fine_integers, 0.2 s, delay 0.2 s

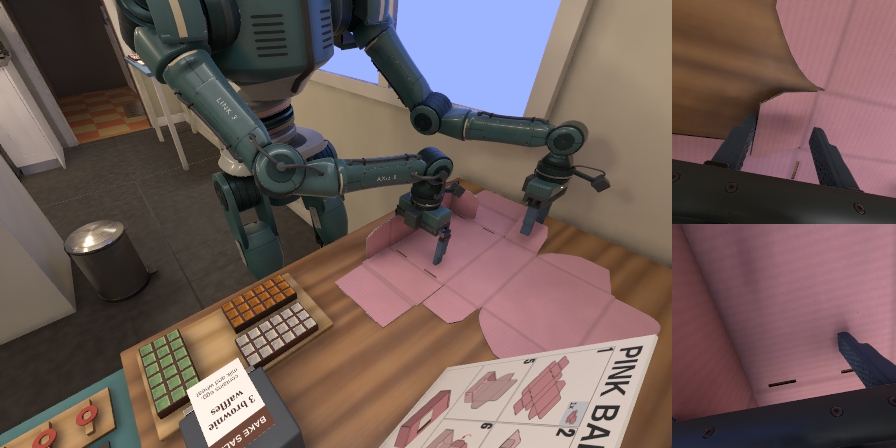R 382 109 15, -2 -1 -100, 100 -6 -1, 110. L 541 337 47, 5 -9 -100, -4 -100 9, 57. Base. Camera 694 -396 514, -62 51 -60, 65 76 -3
38238,10871,1546,-22821,-21580,322,10954,54105,33657,4657,30526,-565,727,5698,0,0,0

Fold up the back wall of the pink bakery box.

38081,10532,44,-22453,-21338,1146,11000,54328,30250,5931,30549,-701,592,4243,-4,-9,-4
